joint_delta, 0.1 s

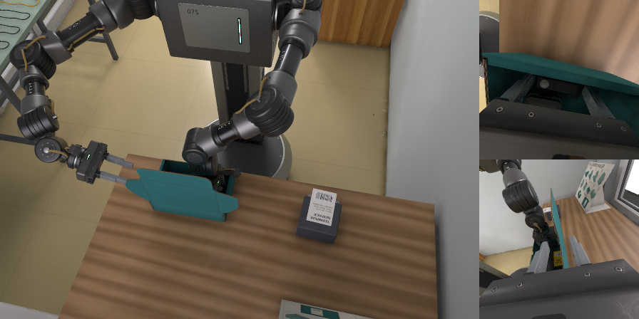R joints 81 46 -85 83 -35 46 58, 603 -165 257, 0 94 -34, 100 0 0, 40. L joints 91 -2 -122 81 -65 5 84, 514 62 16, 0 12 -99, 100 0 0, 96. Torso joints 704. Base. Camera 1086 312 1239, -50 -14 -85, -20 98 -5

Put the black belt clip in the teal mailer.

R500500500499500500500500 L509503506510494503505508 B500500500
